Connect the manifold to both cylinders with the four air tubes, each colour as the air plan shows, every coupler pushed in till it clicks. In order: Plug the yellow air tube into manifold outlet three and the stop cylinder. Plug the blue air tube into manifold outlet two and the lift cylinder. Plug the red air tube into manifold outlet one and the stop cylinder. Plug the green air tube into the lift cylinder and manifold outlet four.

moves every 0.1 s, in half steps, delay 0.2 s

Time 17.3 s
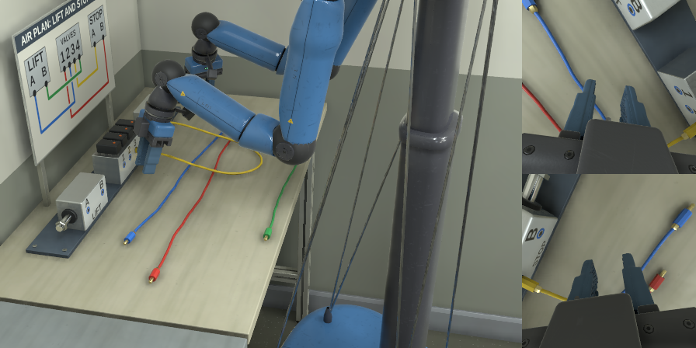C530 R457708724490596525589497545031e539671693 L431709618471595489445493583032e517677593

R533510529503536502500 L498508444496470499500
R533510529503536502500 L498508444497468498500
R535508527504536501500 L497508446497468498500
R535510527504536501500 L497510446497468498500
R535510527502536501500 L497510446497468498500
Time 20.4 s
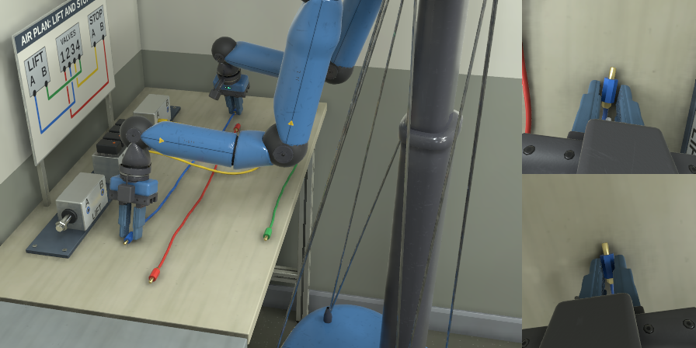C530 R480730745510594532595500470014e548674696 L427730580490595469405500530015e512676590

hold
R498498499 L500498500
R498488496500498500500 L502488504500502500500
R499474492500494500500 L503474507500506500500
R496454485499486502500 L505454511498512499500
R492436480499480502500 L505434513499518502500
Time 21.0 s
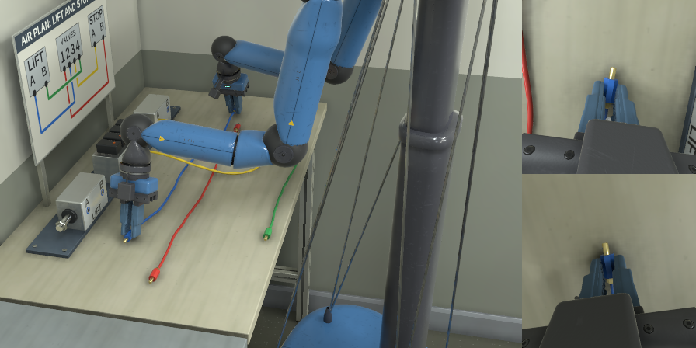C530 R479728745510594532596500471013e548674696 L427728581490595469405500532014e512676590

R491418479499474504500 L503418510500522503500
R489408477501470508500 L503408502499526504500
R487408466501468508500 L504408498497528505500
R484414454501466508500 L504414498497530505500
R481422444501466508500 L504422498497530505500
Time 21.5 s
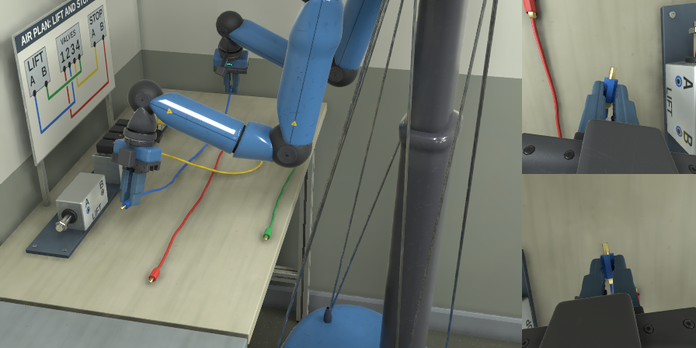C530 R477707739497594533600505495013e550675694 L428707583480594472414497551014e515677590

R478430435501466508500 L506430499497530505500
R475438425503464510500 L506438499497530505500
R472446419503464510500 L506446499497530505500
R471456413503466507500 L506456499497530505500
R469464409501466506500 L504466498497530505500
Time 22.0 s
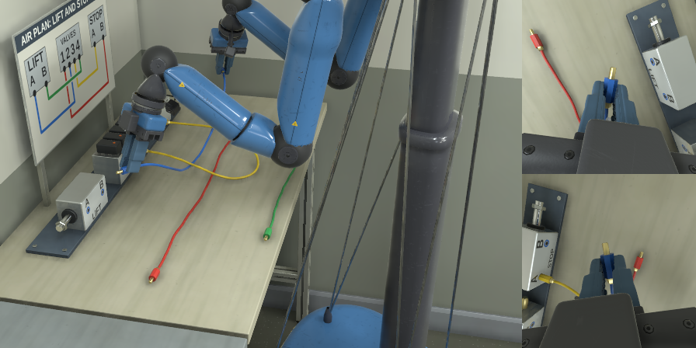C530 R470687721478592532595513528013e551675691 L430687583468592476433495574014e515677590

R467474405502464504500 L503476500496530502500
R465484404502466501500 L502484501496530499500
R464494403500466500500 L502494501497530498500
R464502403498466499500 L500502503498530496500
R463512404498466499500 L498510503498530496500
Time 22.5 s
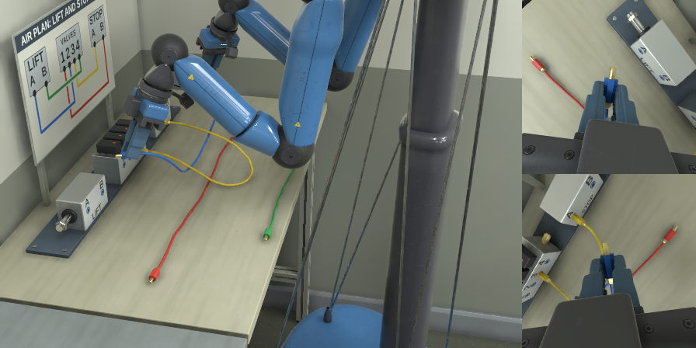C530 R461679695465590524580515558013e546674685 L431679583460590484457497590014e516677589

R461520406500464497500 L495520504496530495500
R461528411500464497500 L494528505496530495500
R458534414498466499500 L490536507498530496500
R455544419498466499500 L485546507498530496500
R452554426498464499500 L481554506498530496500
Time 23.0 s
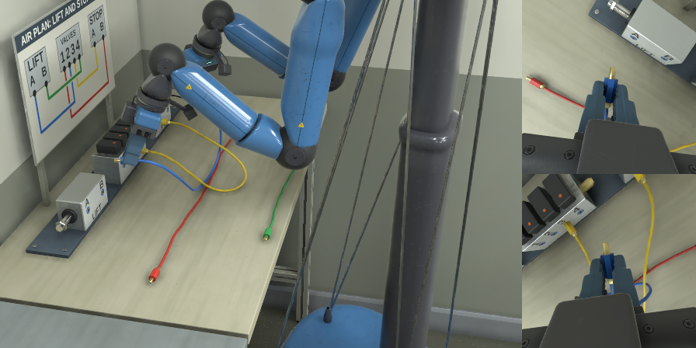C530 R450685669461591512556513582013e540672679 L429685584460592493485501599014e517677588

R451566441497464500500 L475564507500530497500
R453572452497466500500 L471570509500528497500
R457570467498474499500 L471568509500522497500
R461568479497484498500 L471564509500516497500
R464566489497490498500 L471564509500510497500
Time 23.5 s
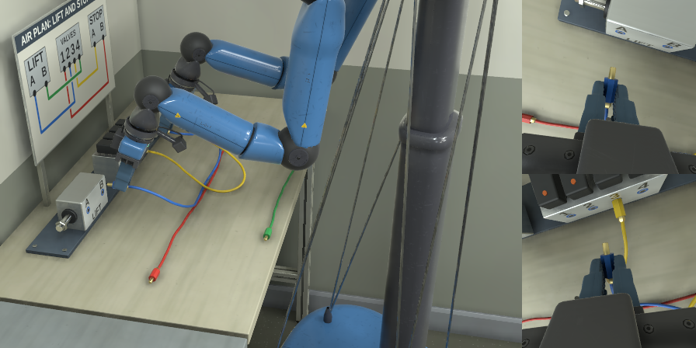C530 R437702651461592498527513595013e535669675 L423702586464593503513503599014e518677588

R469560495497494498500 L473560507501504496500
R477546498497498498500 L479544505501502496500
R484530501500500497500 L488526503
R494512501 L496512502
L500502500500500500500
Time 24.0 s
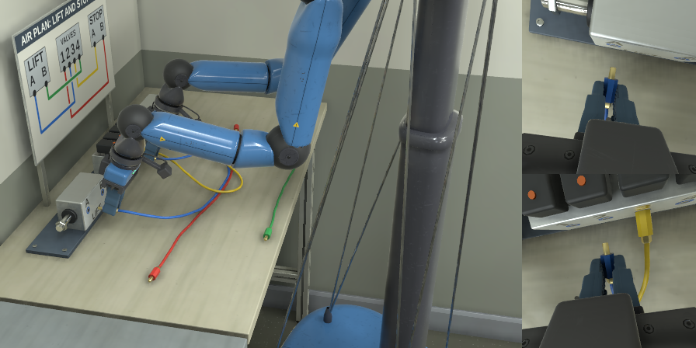C530 R428718648464593493520515597013e527665674 L416718588468594505520502598014e514677588

R502500501
hold
R499500502 L498498499
R491500506 L491500499
R483500510498500499500 L484500498
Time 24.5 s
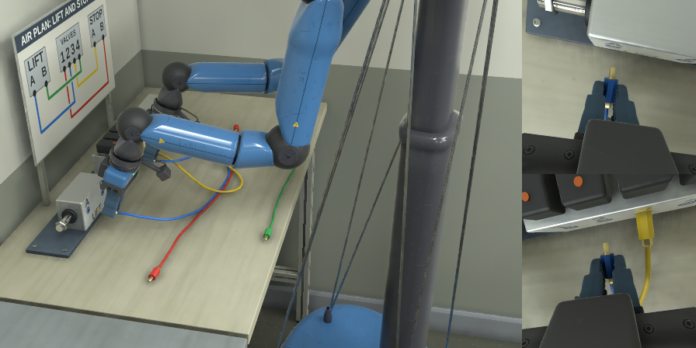C530 R428719648464593494520514597013e526664673 L415719588467594505520502598014e513677588

R481498509 L481500499
R483500507 L480500500
R481500506 L482498502
R482498504 L483498503
R485498504 L483498503
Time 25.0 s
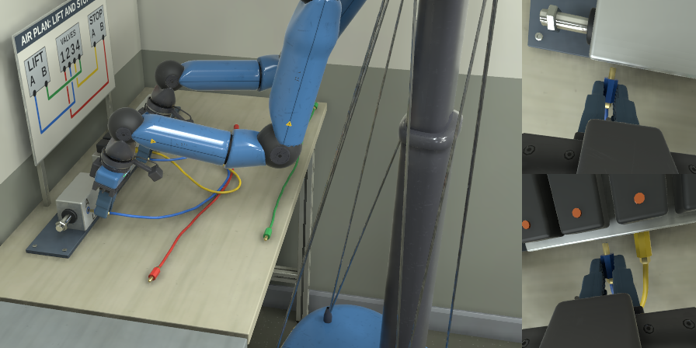C530 R423719650465593493520515597013e522662674 L411719588468594505520502598014e509676588

R482500504 L480500503500500500500
R477500505 L478500504
R477500505 L477500505
R474500506 L472500505
R469500505 L469500505
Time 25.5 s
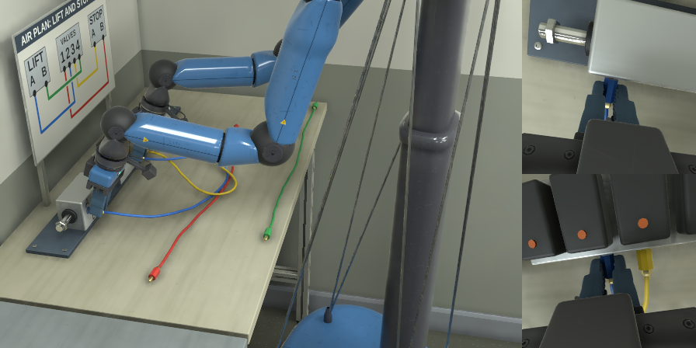C530 R421719651466594493520515597013e518658673 L408719589469595505520501598014e505675588

R471500506
R479500505
R486500502 L486500502
R494500501 L496500499
R502500501 L501500498
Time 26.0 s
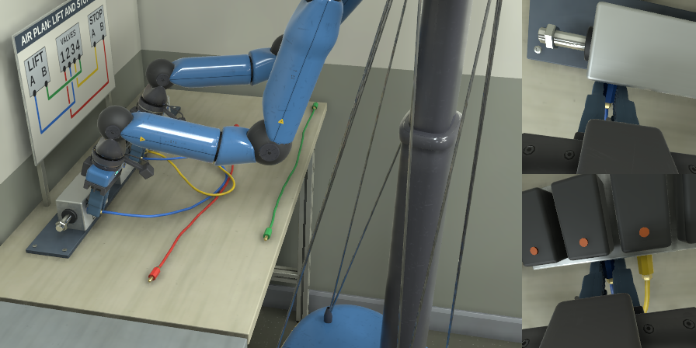C530 R419719651466594493520515597013e516657673 L407719589470595505520501598014e502674588

R506500499 L506500499
R506498499
hold
R504498501
hold
R507498500501500498518 L506500499498500499518
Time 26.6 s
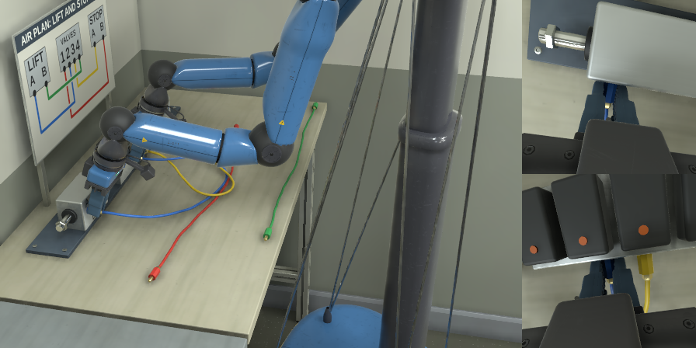C530 R419719651464593493520515597013e518659674 L407719589468594505520502598014e505675588

R507498500
hold
hold
hold
R500500500 L500498500
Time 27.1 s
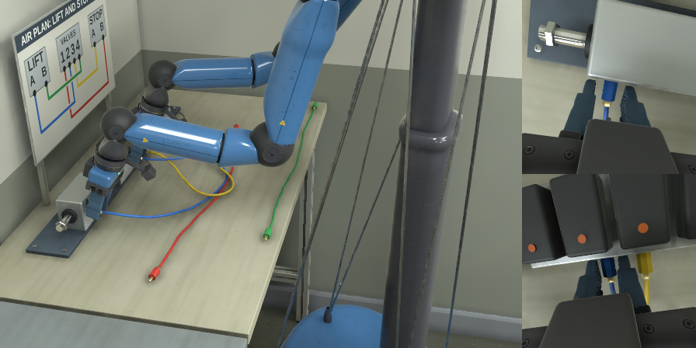C530 R420719651465593493520515597029e518659674 L408719589468595505520502598032e505675588

R500500500 L499498502
R503488502500502500500 L503488500
R509474504500504500500 L510474497500496500500
R523458512500510500500 L521458491502486501500
R538452522501518498500 L532450483502478501500
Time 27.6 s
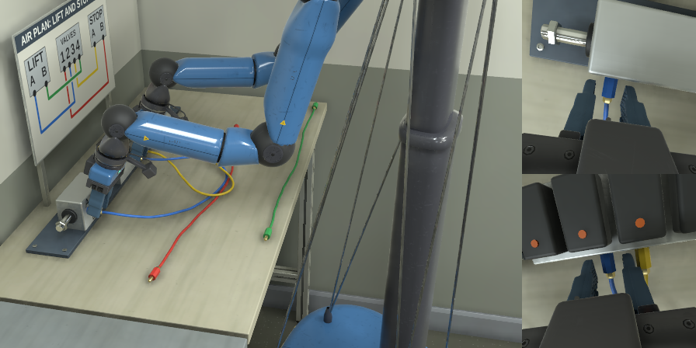C530 R421717651465593494521515597031e519660674 L408717589468595504520502598032e506675588

R545462537502528497500 L533462477500472500500
R547480548502534497500 L530478472500468500500
R547494555502538497500 L529492469500466500500
R548498556502538497500 L528496468501464498500
R547500555502538497500 L529498467501462498500
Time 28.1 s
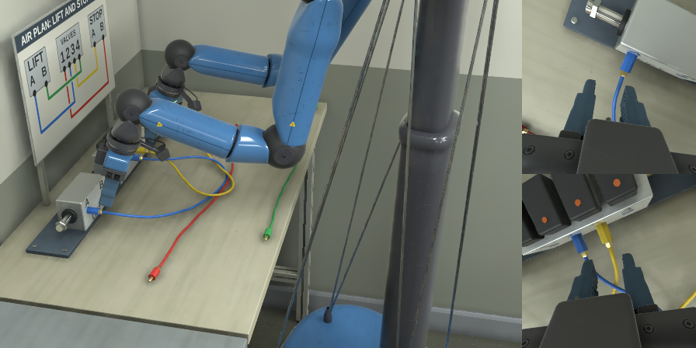C530 R432707661466594503544513589031e527665676 L416708583467594497495501600032e511676588

R548500554502538497500 L530498468500462500500
R549500555503538495500 L532500469500464500500
R549502555503538495500 L530502468500464500500
R548506554502538497500 L530506468500462500500
R547508551502536497500 L530508468500462500500
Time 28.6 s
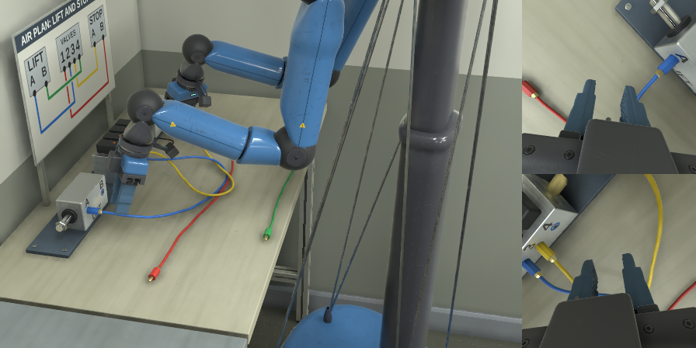C530 R446707676473595516573509567031e537670680 L425707573470595487460500592032e517677588

R547508551502536497500 L530506468500464500500
R547508551502538494500 L531506470500464500500
R547508551502538494500 L531508470500462500500
R547508551502536497500 L529510469500462500500
R547510551502536497500 L530510468498464499500
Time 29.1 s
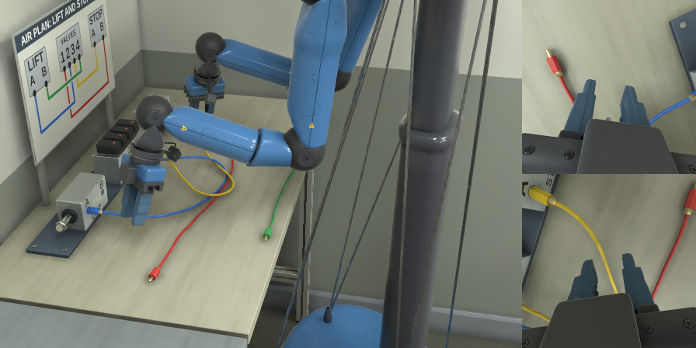C530 R459710690484595526593506537031e545673683 L433709565477595477430500571032e522678588

R547512551503538495500 L532512469500464500500
R548512549503538495500 L531512470500462500500
R548512546502536497500 L530512472500462500500
R543510546502534497500 L530510472500466500500
R540510541502532497500 L527510475500470500500
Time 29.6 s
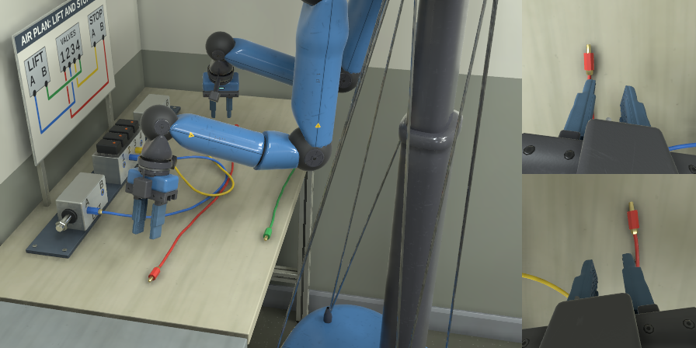C530 R472713704498595531600502502031e551675686 L441713556486595471409500541032e525678588

R529508528502522497500 L520508482500478500500
R517504517501512498500 L511504491500486500500
R509502509501506498500 L505502496
L501500498
hold
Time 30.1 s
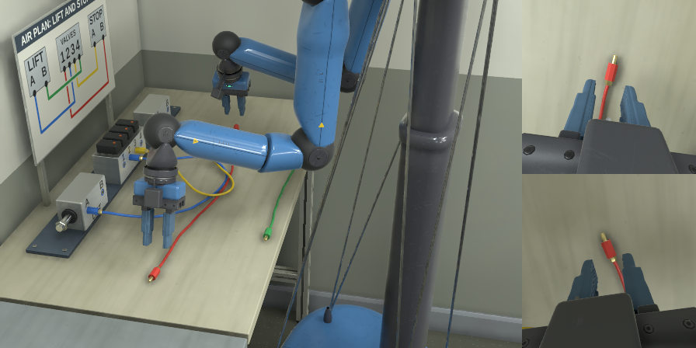C530 R481715713506595532598500480031e555676688 L447715551493595469402499521032e526678588

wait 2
R500502500500498500500 L498504499
R500508500500494500500 L498508499500502500500
R500516500500486500500 L498516499500504500500
R500524500499480502500 L498524496500506500500
R502530501499476502500 L496530495500506500500
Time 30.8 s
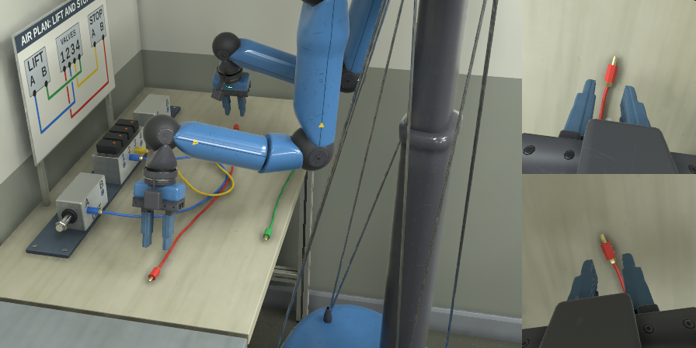C530 R481716713506594532598499482031e555676688 L447716551493595469402499521032e526678588

R500534503502474501500 L496536495500506500500
R500540507502482501500 L496540492500506500500
R500540510500492500500 L495540489
R501532508 L497530490
R500520507500498500500 L497518493
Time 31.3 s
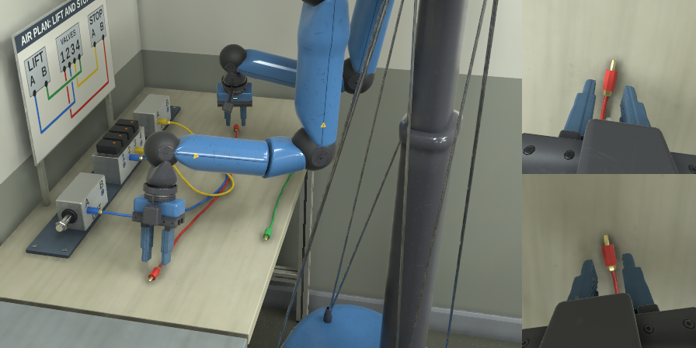C530 R481725714499594533600500502031e560677687 L446725549491595469404500527032e527678588

R500508503 L500508497
hold
hold
R500500500500500500468 L500500500500500500468
hold
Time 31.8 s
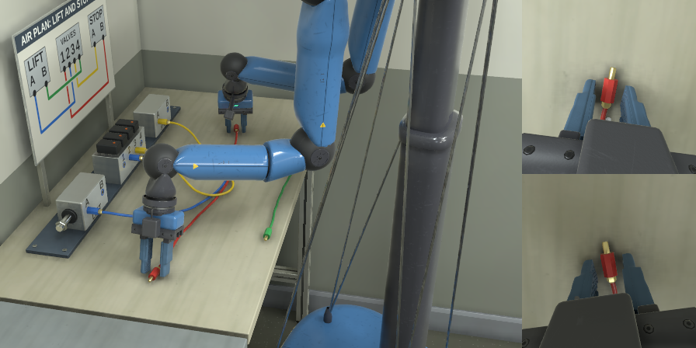C530 R481730715499594533600500504031e561677687 L445730548491595469404500527032e527678588

hold
hold
hold
hold
R500496500 L500496500
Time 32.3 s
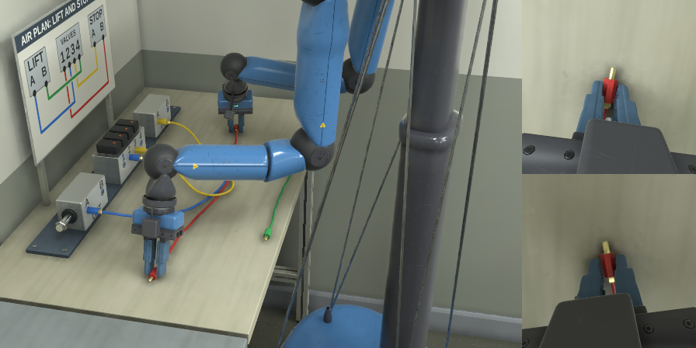C530 R481730715499594533600500504014e561677687 L445730548491595469404500527014e527678588

R500488497500498500500 L500488503500504500500
R500474493500494500500 L501474508500508500500
R501454488500490500500 L504454515500512500500
R499434487500484500500 L503434520502516501500
R497418490500480503500 L500418520502522504500
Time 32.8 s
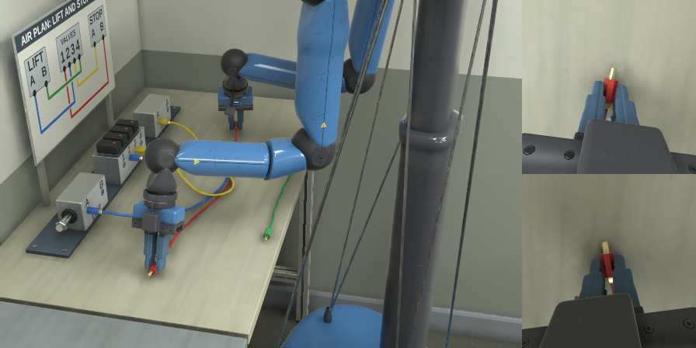C530 R481726714498594533600500507013e561677687 L445726549490595469405500531014e527678588

R495408497502476504500 L499408522501528506500
R493406503504474505500 L500408532501532506500
R489410505505472506500 L499410543501532508500
R487418505505470506500 L499416556501534508500
R485426507505470506500 L500426566500534507500
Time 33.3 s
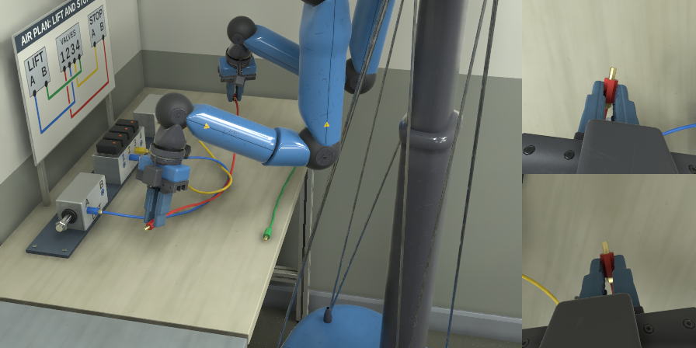C530 R479702713486593533596504529013e561677687 L445702556478594474416495554014e530678589

R484436506504470505500 L498436575500534507500
R481444506505470503500 L497446584500536510500
R478456507506470502500 L497458591500536510500
R478468507504468501500 L496468595500536507500
R475482507503468500500 L494480599499536504500
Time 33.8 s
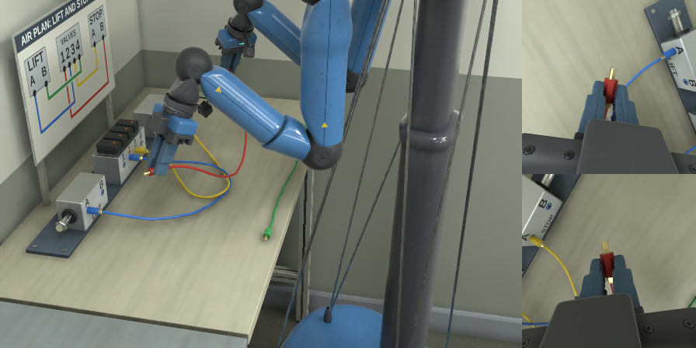C530 R475683714472591531583506556013e556676688 L445683577462591484439489578014e531678589

R474492506504470498500 L491492602499536502500
R471502506502470497500 L490504603498536499500
R468514507502470494500 L487514604500536497500
R465526507502470494500 L482528600500536497500
R464536506501468496500 L480538596500536497500
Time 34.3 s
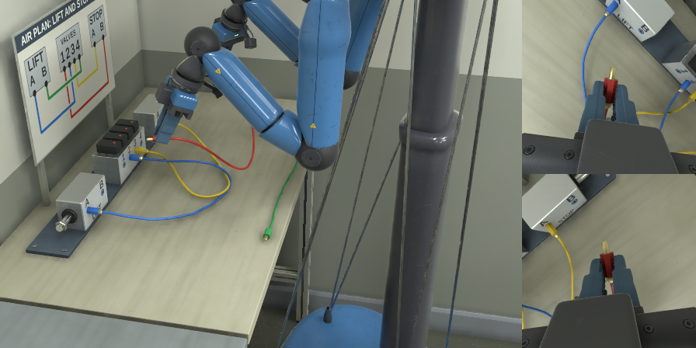C530 R467681716466591525562502578013e551675690 L444680604457590496469490595014e529678588

R464548506501468496500 L478550590501536496500
R460558508501470496500 L474558582501536496500
R457566509501472496500 L469568571501534496500
R457572509500474497500 L467576560501532496500
R459572505500480497500 L466574544501524496500
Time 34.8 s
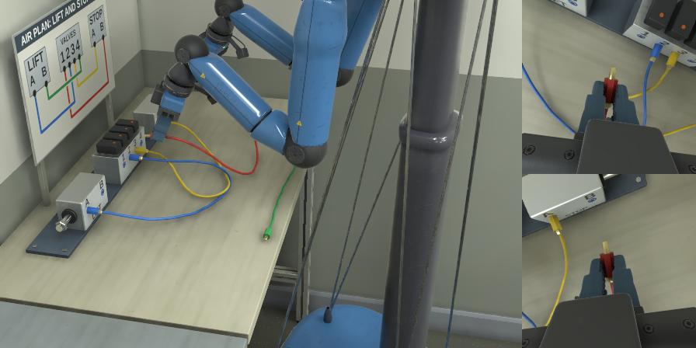C530 R456694718465592515536498593013e547674692 L438693629461592509502492600014e523678590

R464568506500486497500 L467570533501516496500
R467564506500490497500 L470566525501510496500
R470558503500496497500 L472562519501506496500
R479544502500498497500 L478548514501502496500
R488528503500498497500 L487532505501500496500
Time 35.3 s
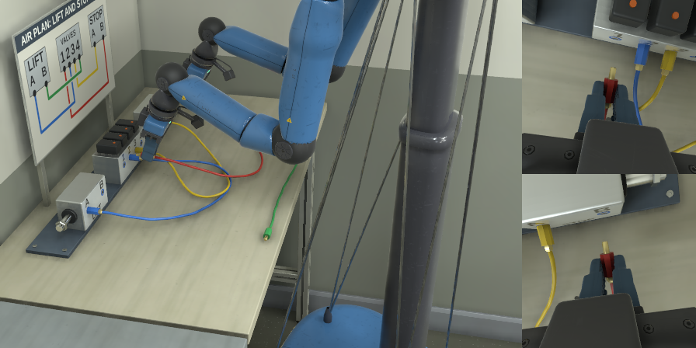C530 R446713720467594509521498598013e542672694 L429713639468594515520491598014e517677594

R494512501 L493514503
hold
hold
hold
R494500505498500499500 L491502499
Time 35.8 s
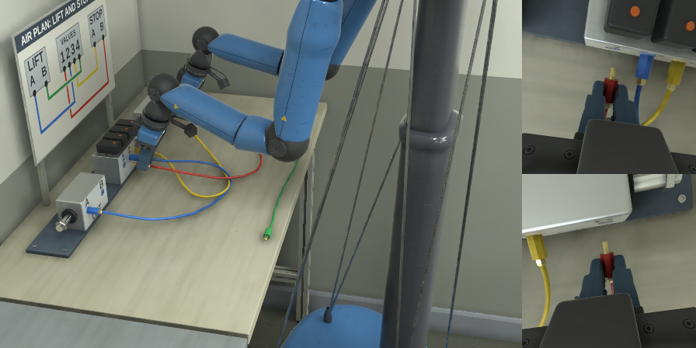C530 R443719721468594509520498598013e539671695 L426719641470594515520490598014e514676595

R485500511 L482502497
R480500510 L480502498
R483500507 L480500500500502500500
R484498506 L482500502
R483498503 L483498503
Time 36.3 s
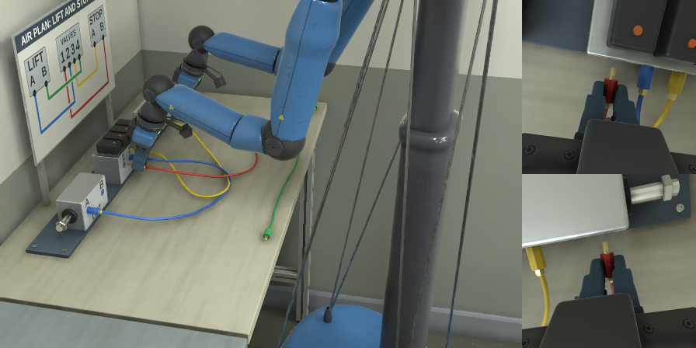C530 R440719722469595508520499598013e536669696 L423719641470594516520490597014e511676596

R484500501 L485498504
R482500504 L480500503
R478500504500500500500 L478500504
R477500505 L477500505
R474500506 L474500506
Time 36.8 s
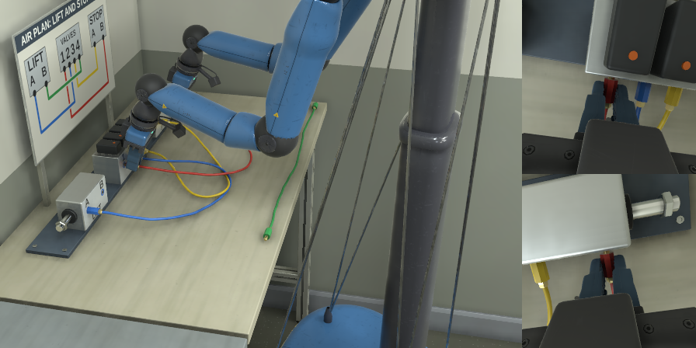C530 R436719723469595508520499598013e531667697 L419719641471594516521490597014e507675598

R471500506 L468500507
R474500506
hold
R486500502 L486500502
R494500501 L494500501
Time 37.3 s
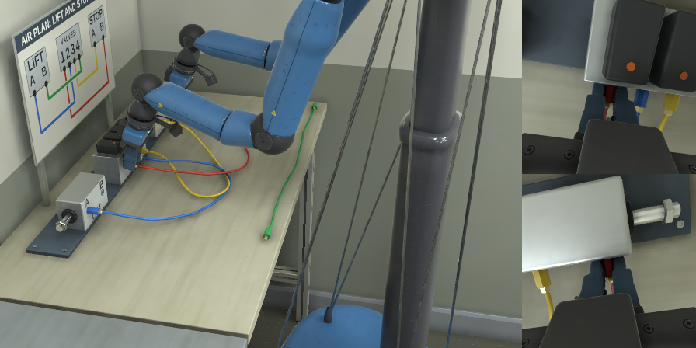C530 R435719723471595508520499598013e528665698 L418719641472595515521490597014e504674599

R502500501 L500500500
R506500499 L506500499
R506500499
hold
L504498498
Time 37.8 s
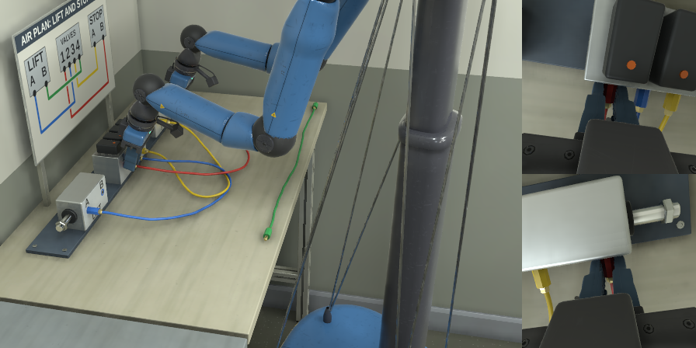C530 R435719723469595508520498598013e531667698 L418719641470594516521490597014e507675598

hold
R506498499501500498518 L506498499498500499518
hold
hold
L507498497501500498500
L503498500
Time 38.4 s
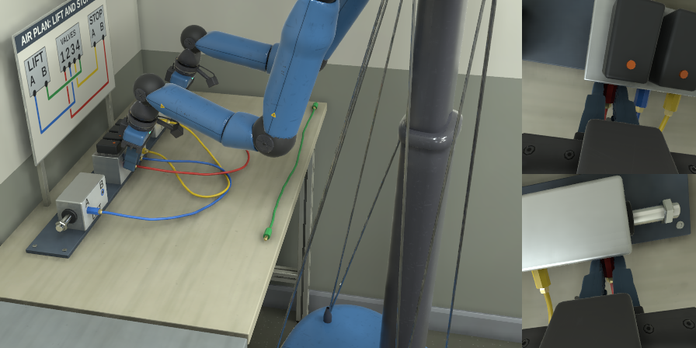C530 R435719723469595509520498598013e531667697 L418719641470594515521491597014e507675598

hold
R500500500 L500498500
R503488500500502500500 L502488497500498500500
R511474498500506500500 L509474494500496500500
R527458500500510500500 L525458486500490500500
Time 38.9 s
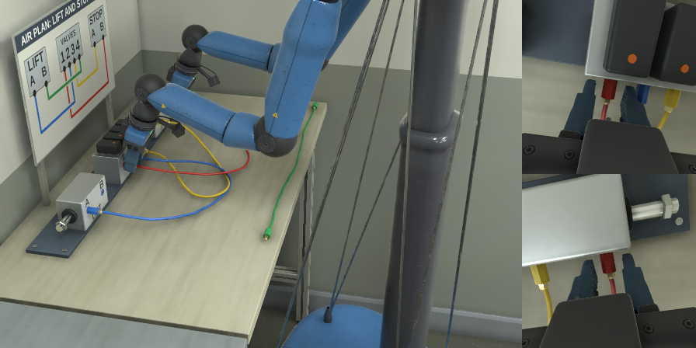C530 R436719723469595509520498598031e531667697 L419719641471594516521490597032e507675598

R545448505500518500500 L541450477498482499500
R564460514500528500500 L556462466498472499500
R581482521500534497500 L566480459498466499500
R587494526500536497500 L571492455497464498500
R586498527501538498500 L573496456497462498500
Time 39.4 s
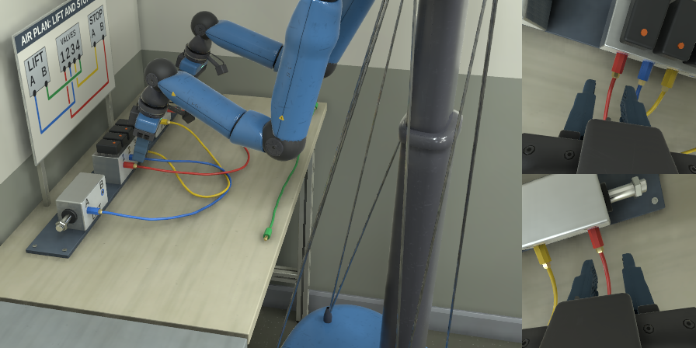C530 R446708725470595513535498594031e538671696 L427709636469595511506491599032e513676595

R587500530501538498500 L573498456498462499500
R586500527500538497500 L573500453498462499500
R587502526500538497500 L573502453498462496500
R586504524501538498500 L571504455498462496500
R586504527501538498500 L570506457497462498500
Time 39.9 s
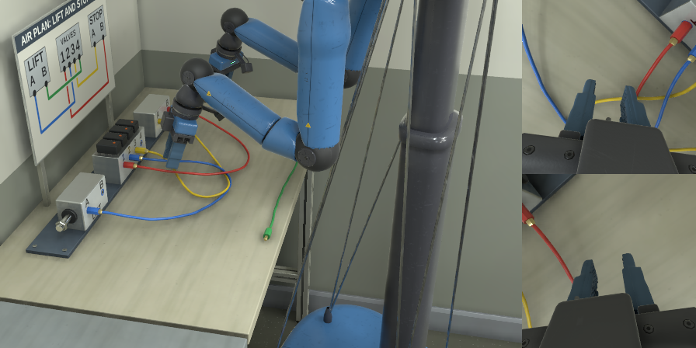C530 R470707732478595522565498576031e554676693 L447707623469595498471492595032e531678586

R585506526501538498500 L572508458497464498500
R583508525502538497500 L572508458497464498500
R583508525501538496500 L571508455498462496500
R583508525500538497500 L570510457500462497500
R584508523501538498500 L572510458498462499500
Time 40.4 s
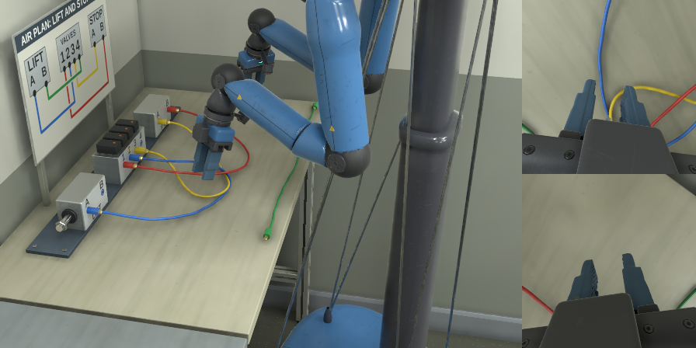C530 R494709739489595529588496547031e569678688 L467709611474595485439495579032e545675575

R584510523501536498500 L572510458497464498500
R584510523501536498500 L572510458498464496500
R584512523501538498500 L571512460500462497500
R581512524501538496500 L570512461498462499500
R575510522501536496500 L567512462497466498500
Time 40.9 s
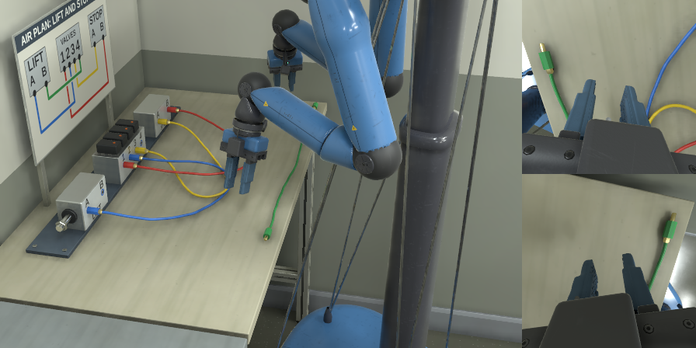C530 R518711745501595531599495513031e579677681 L487712599483596476414498552032e558668563

R569510517501532498500 L559512466498470496500
R550506513501522498500 L542508476500476497500
R529504508501514498500 L525504486500486500500
R514502505 L512502494500494500500
hold
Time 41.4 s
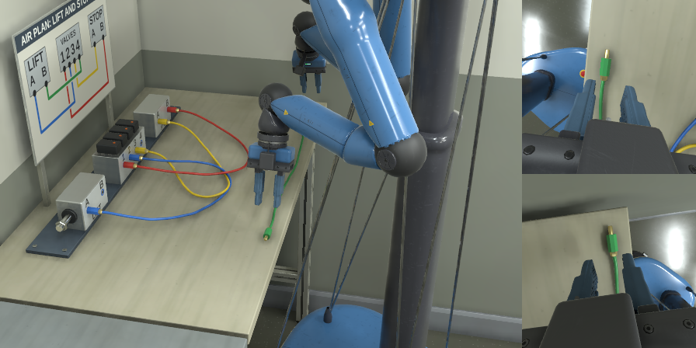C530 R537714750512595529598493482031e582676675 L504715589493595471403500523032e566660552

hold
hold
R499508502500500500494 L500508497
R499518502 L498518496
R499534504 L494534491
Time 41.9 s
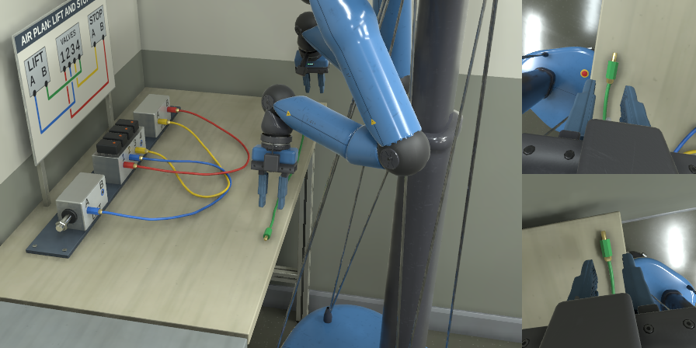C530 R539715751513595529598493479031e582676675 L505715588494595471402500521032e567659550

R498546506 L491546489
R500548510 L494548488
R502544511 L495542489
R503532510 L497530490
R504518505 L497520493500500500500
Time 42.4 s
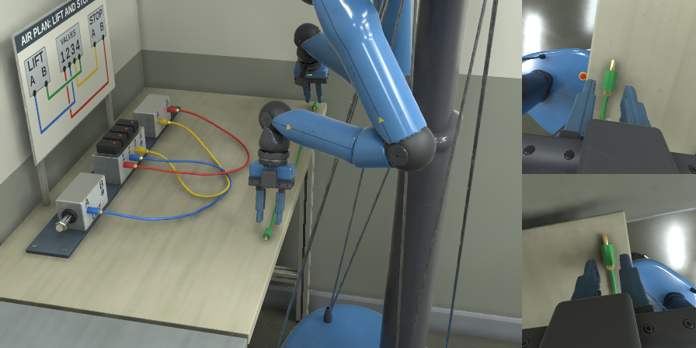C530 R539725753513595529598493479025e582676674 L504725586494595471402500521032e571659555

R502508501
L500502500
hold
R500498500500500500474 L500500500500500500468
hold
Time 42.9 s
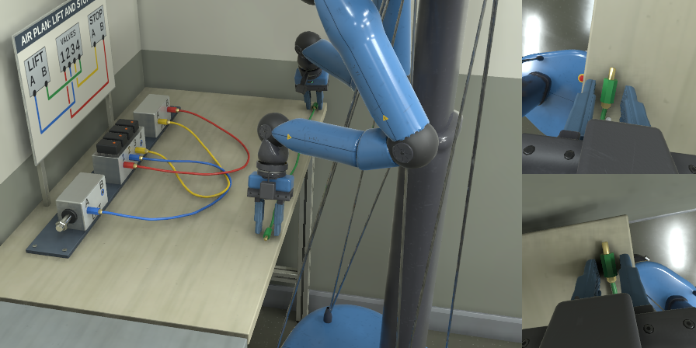C530 R539730754513595529598493479025e581676674 L503730584494595471402500521032e572660558

hold
hold
hold
hold
hold
